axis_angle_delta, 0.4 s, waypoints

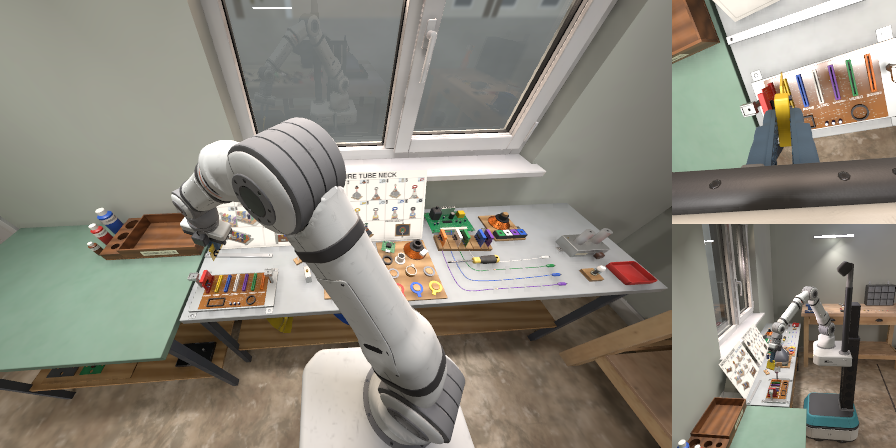R 449 493 237, 20 24 -95, -20 -94 -28, 11. Base. Camera 4 146 771, 69 -4 -72, -5 -100 0

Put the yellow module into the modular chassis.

position: -0.8 5.8 -9.4; rotation: -0.68 0.43 0.59 21.1; gripper: 0.0
base: 0.0 0.0 0.0
